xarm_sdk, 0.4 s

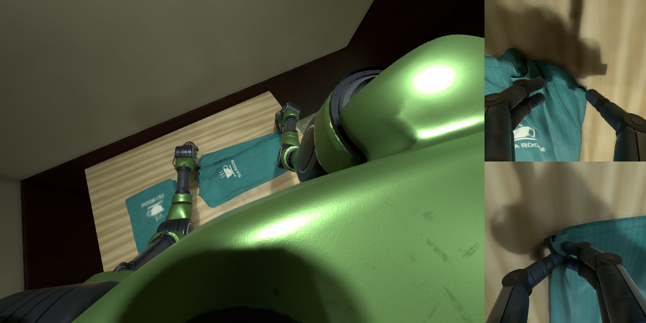R 443 -549 42, -22 1 -97, -97 6 22, 0, tips 0 -8 144, 12 4 146, -12 5 146. L 538 12 78, -1 0 -100, 95 -30 -1, 53, tips 0 36 146, 12 -35 147, -12 -35 147. Base. Camera 82 -31 975, 31 -19 -93, -52 -85 0
right.set_servo_cartesian([442.5, -549.4, 42.1, 167.1, -0.2, -93.6])
right.set_gripper_position(0)
right.move_thumb(0.0, -8.2, 144.1)
right.move_index(11.5, 4.3, 145.6)
right.move_middle(-11.5, 4.6, 145.6)
left.set_servo_cartesian([538.4, 11.8, 77.6, -179.5, 0.2, 72.4])
left.set_gripper_position(360)
left.move_thumb(0.0, 35.7, 145.7)
left.move_index(11.5, -34.9, 146.5)
left.move_middle(-11.5, -34.7, 146.6)
base.move(0.0, 0.0, 0.0)

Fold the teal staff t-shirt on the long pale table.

right.set_servo_cartesian([442.5, -549.5, 42.2, 167.1, -0.2, -93.6])
right.move_thumb(0.0, 18.0, 127.5)
right.move_index(11.5, -16.2, 134.0)
right.move_middle(-11.5, -16.1, 133.8)
left.set_servo_cartesian([535.7, 8.7, 60.8, -179.5, 0.0, 73.1])
left.set_gripper_position(287)
left.move_thumb(0.0, 30.9, 145.7)
left.move_index(11.5, -31.2, 146.5)
left.move_middle(-11.5, -31.0, 146.6)
base.move(0.1, -0.1, 0.0)
